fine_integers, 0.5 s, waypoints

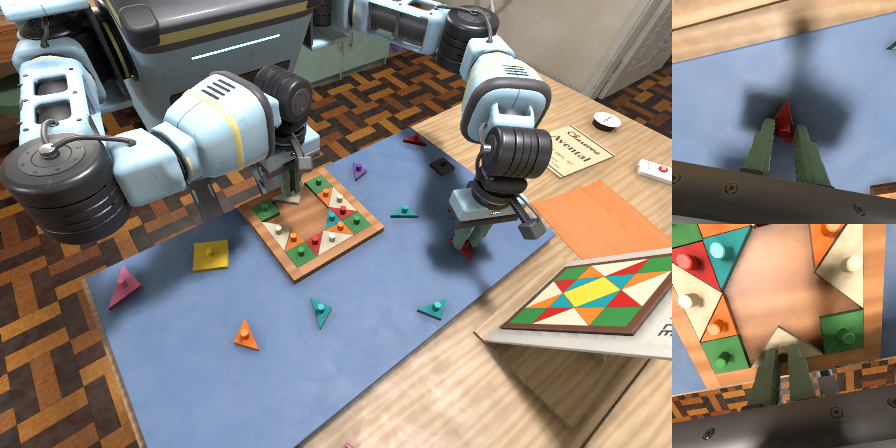R 337 -10 59, -1 0 -100, 2 -100 0, 11. L 627 189 52, 0 0 -100, -42 -91 0, 22. Base. Camera 786 -258 578, -48 40 -78, 60 80 4
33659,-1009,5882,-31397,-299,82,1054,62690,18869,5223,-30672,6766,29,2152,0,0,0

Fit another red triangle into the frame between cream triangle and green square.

33652,-1016,6122,-31401,-306,110,2154,62662,18844,5525,-30673,6774,26,0,3,-4,0
